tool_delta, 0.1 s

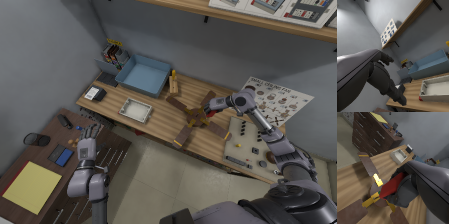R 282 676 298, 1 100 0, -99 1 12, 35, tips 9 21 123, 23 70 125, 5 73 125, -13 71 122, -32 66 110. L -355 587 129, -10 71 70, 10 71 -70, 96, tips 15 12 123, 26 -105 124, 5 -106 125, -16 -106 122, -40 -102 103. Base. Head -18 66. Camera 915, 0 91 41, 100 0 0

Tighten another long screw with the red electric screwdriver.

R504499512500502500485t509539485i499480494m500486496r500495499l500500500 L499501499500500500500t500500500i500500500m500500500 E501500
